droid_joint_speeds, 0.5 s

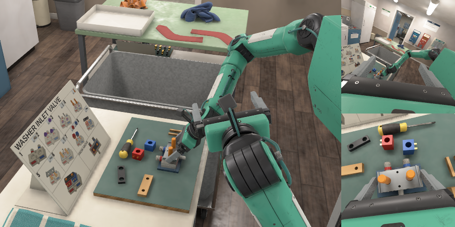R joints 23 59 -65 114 6 -70 -87, 497 -362 68, 56 -26 -79, -42 -91 0, 108. L joints 44 22 -6 109 -66 86 -19, 518 123 595, -14 -99 -7, -97 12 21, 110. Torso joints 860. Base. Camera 786 742 1028, -20 -80 -57, -98 22 4

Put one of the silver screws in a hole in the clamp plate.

[0.08, 0.10, 0.06, 0.20, 0.15, -0.14, -0.06, 0.02, 0.00, 0.00, 0.00, 0.00, 0.00, 0.00, 0.00, 0.00, 0.000, 0.000, 0.000, 0.000]
